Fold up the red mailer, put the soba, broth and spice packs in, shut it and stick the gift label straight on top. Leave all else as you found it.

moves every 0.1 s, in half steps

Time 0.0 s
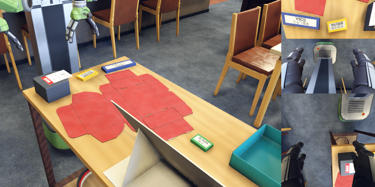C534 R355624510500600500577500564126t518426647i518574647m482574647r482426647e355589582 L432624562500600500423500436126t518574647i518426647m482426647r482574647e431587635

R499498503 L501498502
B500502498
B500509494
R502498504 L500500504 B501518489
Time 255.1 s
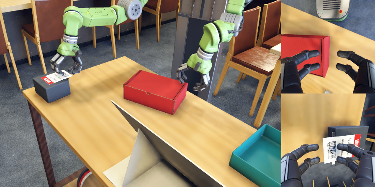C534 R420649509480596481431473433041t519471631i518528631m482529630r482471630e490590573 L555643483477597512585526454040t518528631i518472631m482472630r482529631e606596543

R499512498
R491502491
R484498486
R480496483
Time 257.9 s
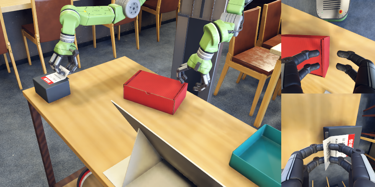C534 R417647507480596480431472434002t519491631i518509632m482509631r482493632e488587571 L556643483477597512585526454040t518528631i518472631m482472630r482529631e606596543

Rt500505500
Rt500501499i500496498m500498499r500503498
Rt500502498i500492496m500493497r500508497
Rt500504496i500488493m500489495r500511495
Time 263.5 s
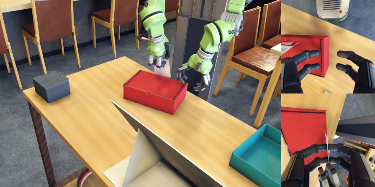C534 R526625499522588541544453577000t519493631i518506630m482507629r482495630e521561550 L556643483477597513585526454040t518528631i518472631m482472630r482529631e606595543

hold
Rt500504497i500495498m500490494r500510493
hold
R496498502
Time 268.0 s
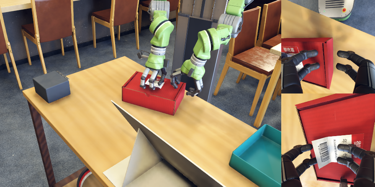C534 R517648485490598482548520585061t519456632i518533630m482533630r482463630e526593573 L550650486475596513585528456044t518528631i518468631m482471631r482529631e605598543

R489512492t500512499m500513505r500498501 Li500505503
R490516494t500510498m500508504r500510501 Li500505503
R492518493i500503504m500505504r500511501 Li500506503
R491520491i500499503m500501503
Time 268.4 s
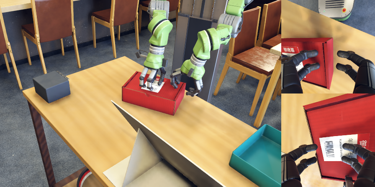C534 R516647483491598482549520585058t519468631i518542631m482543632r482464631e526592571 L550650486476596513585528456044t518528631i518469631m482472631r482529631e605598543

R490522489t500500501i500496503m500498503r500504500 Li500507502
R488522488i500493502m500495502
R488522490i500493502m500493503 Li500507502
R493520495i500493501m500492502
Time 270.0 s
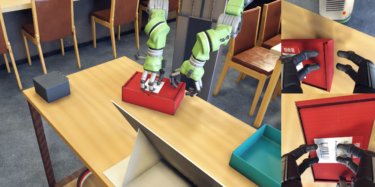C534 R517649487498600495543505590044t519468631i518528630m482529630r482468631e524589566 L550651486477596517585528456042t518528631i518470630m482472629r482529631e604597541

R507512519512500497500i500506501m500508502
R511510528507500496500i500506502m500509503
R514510533 Li500511502m500498504
R514510533m500508503
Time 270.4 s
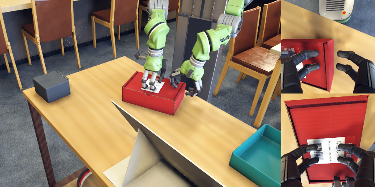C534 R519649491501600500543499590047t519468631i518531630m482532630r482468631e525589567 L550651486477596517585528456042t518528631i518470630m482472629r482529631e604597541

R513510531503500501500
R512510530 Li500511501
R508502521
R504488509 L508526503499500494500m500497504
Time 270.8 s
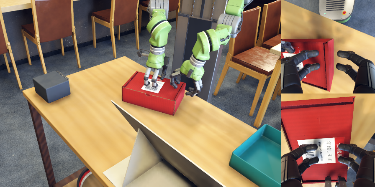C534 R521649496501600501543499590049t519468631i518533631m482534631r482468631e526590572 L550651486477596517585528456042t518528631i518470631m482472630r482529631e604597541

R501464502
R502448499i500498500m500498500 Li500511500
R502464499i500497499m500494498
Ri500497499 Li500512500
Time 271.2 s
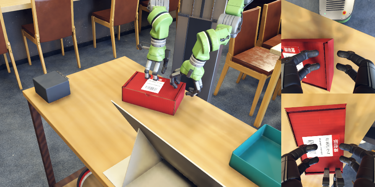C534 R521641497501600501543499590050t519468631i518534632m482537633r482468631e526588572 L549651486477596517586528457042t518528631i518470631m482472630r482529631e604597541

R499498498i500498499m500496498 Lm500496504
hold
Rt500498502i500503504m500503504r500497504 L508524503t500503499i500509500m500493504r500503500
R502502499t500495509i500505510m500508512r500495510 L509510505t500507504i500503507m500485510r500508506
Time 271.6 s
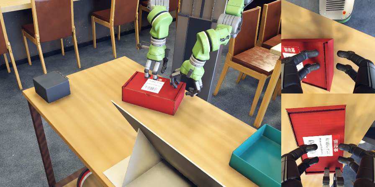C534 R521640497501600501543499590049t519468631i518533632m482533631r482467632e526588572 L550651486477596517586528457043t518529631i518470631m482472630r482529631e604597541

R496500502500502500500t500487516i500509514m500509514r500491514 L509490505t500510510i500498515m500477517r500513514
R469490518500512500500t500485512i500513510m500512510r500487510 L508464503500504496500t500514515i500492518m500476517r500512513
R435478536500524500500t500485506i500516506m500514505r500484506 L511444504497510495500t500516511i500481515m500477509r500513509
R409470551498534501500 L525434497490528494500t500513505i500479505m500493501r500513504
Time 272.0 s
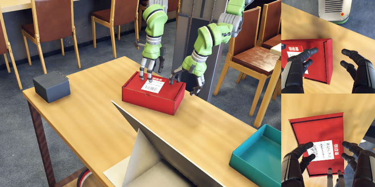C534 R514638499501600501551498586080t519451647i518547645m482548646r482452646e524588575 L552644486479596517585526454067t518545645i518462649m482444648r482545645e604595541

R396468560498542501500 L542438491485546492500i500485498m500501499
R392466562501544502500t500498499 L551450486484554490500i500491496
R390466558501542502500t500499500 L554460483483556488500t500503500
R393468555501540502500 L555464480483556488500m500501499
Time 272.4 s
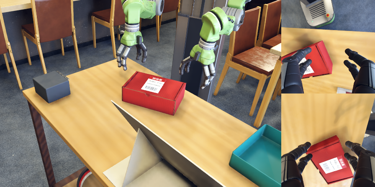C534 R492631512501600499575500567091t519447646i518554646m482554646r482446646e518587582 L562633483490599510564514424090t518553646i518447647m482445647r482554647e605588542

R401470553501540502500 L555466480484554490500
R419476544501532502500 L550470484486550489500
R437480535501524502500 L543472488487544491500
R466488521501514502500 L526482494493526495500
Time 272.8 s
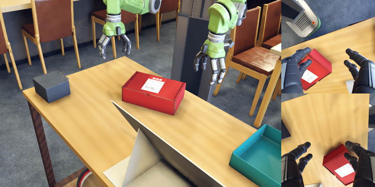C534 R474626521501600499588500547092t519446646i518554646m482554646r482446646e513585584 L572626479499600501532501405093t518555647i518446647m482446646r482554647e607583544

L511494499
hold
hold
hold
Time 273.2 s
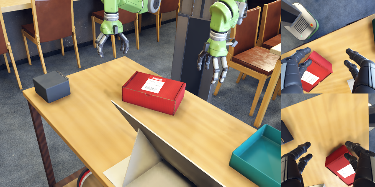C534 R472625522500600499589500545092t519446646i518554646m482554646r482446646e513584584 L573625478500600500529500404093t518555647i518446647m482446646r482554647e607583545

hold
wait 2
R503500501 L502500504
R503500501
hold
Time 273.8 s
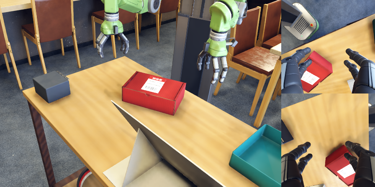C534 R472625522500600499589500545092t519446646i518554646m482554646r482446646e513584584 L574625479500600500529500404093t518555647i518446647m482446646r482554647e607583545

hold
hold
hold
hold
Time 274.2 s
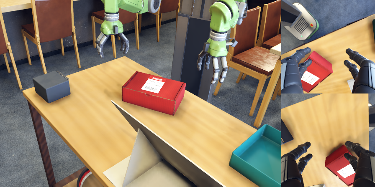C534 R472625522500600499589500545092t519446646i518554646m482554646r482446646e513584584 L573625479500600500529500404093t518555647i518446647m482446646r482554647e607583545

hold
hold
hold
hold
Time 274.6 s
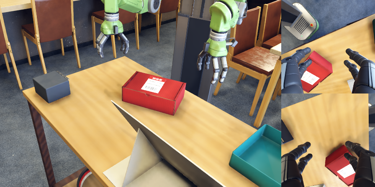C534 R472625522500600499589500545092t519446646i518554646m482554646r482446646e513584584 L573625479500600500529500404093t518555647i518446647m482446646r482554647e607583545

done
